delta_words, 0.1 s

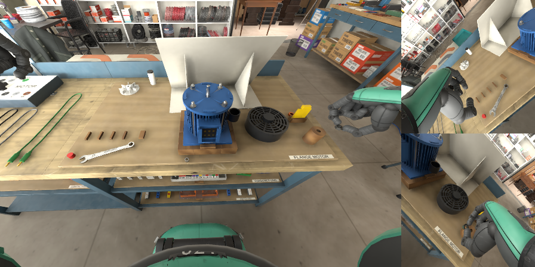R 352 253 225, 0 100 1, -31 -1 95, 1, tips 18 35 107, 19 57 108, 7 45 63, -10 43 56, -22 42 51. L -337 136 220, 0 100 0, -15 0 -99, 11, tips 18 -28 107, 17 -66 107, 6 -43 74, -10 -40 66, -21 -39 60. Base. Head -2 43. Camera 412, 0 78 63, 100 0 0

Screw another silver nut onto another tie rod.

R left 41 up 15 away 5 ccw 10 close 1t501508496i502492496m500500500r500500500l500500500 L down 1 close 1t500500500i500500500m500500500r500500499l500500500 B500500500
